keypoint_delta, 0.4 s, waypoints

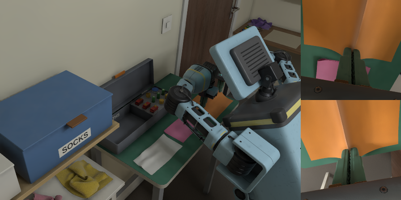R 439 921 1403, 0 100 0, -80 0 60, 2. L 323 922 1252, -1 100 0, 79 1 -61, 2. Base. Camera 966, 3 59 81, 100 -6 0

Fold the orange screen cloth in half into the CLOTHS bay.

R505459496503501498496501504 L505459496503500497496500503 B500500500
